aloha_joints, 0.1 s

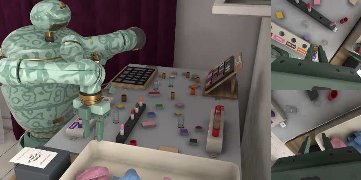R joints 129 14 -105 68 -103 107 -94, 641 -83 90, 1 0 -100, 93 37 1, 40. L joints 131 7 -89 98 148 -129 10, 490 4 128, 16 21 -96, 80 -60 0, 17. Torso joints 129. Base. Camera 1360 -484 590, -72 57 -39, 62 78 0
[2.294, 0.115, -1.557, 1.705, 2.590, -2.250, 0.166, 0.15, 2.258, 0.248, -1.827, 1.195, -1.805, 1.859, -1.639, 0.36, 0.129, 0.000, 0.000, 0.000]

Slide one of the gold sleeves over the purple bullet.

[2.291, 0.006, -1.553, 1.642, 2.570, -2.224, 0.169, 0.10, 2.257, 0.247, -1.827, 1.193, -1.805, 1.858, -1.639, 0.36, 0.129, 0.000, 0.000, 0.000]
